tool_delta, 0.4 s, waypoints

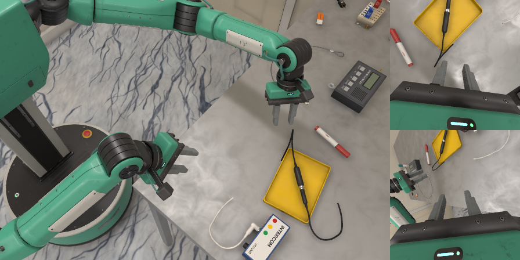R -21 780 349, 60 74 29, -51 64 -58, 41. L 251 880 521, 4 93 -36, -100 0 -10, 33. Camera 1820, 0 87 49, 100 0 0

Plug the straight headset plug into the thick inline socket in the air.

R500500500 L493504492499500500500
